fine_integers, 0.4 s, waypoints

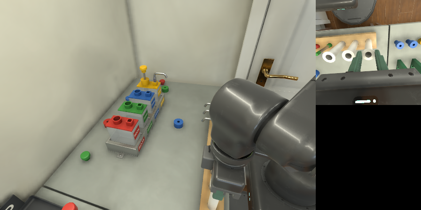R 295 167 136, 1 0 -100, -1 100 0, 31. Base. Camera 342 376 516, 29 -74 -61, -95 -32 -7
29485,16680,13623,-141,31340,-62,3091,0,0,0

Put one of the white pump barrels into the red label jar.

29878,16470,20041,-145,31339,-55,2502,-3,7,0
